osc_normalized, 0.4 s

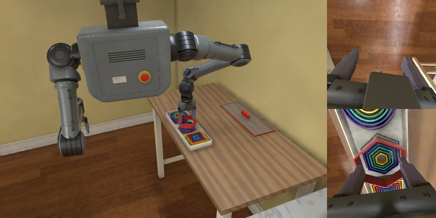R 252 -315 945, 0 -1 -100, 16 -99 1, 75. L 231 317 971, 0 0 -100, 0 -100 0, 94. Base. Camera -957 14 1753, 85 -13 -51, -18 -98 -5

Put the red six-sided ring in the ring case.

[-0.005, 0.001, -0.076, 0.000, 0.000, 0.000, -0.66, 0.000, 0.000, 0.000, 0.000, 0.000, 0.000, -1.00, 0.000, 0.000, 0.000]
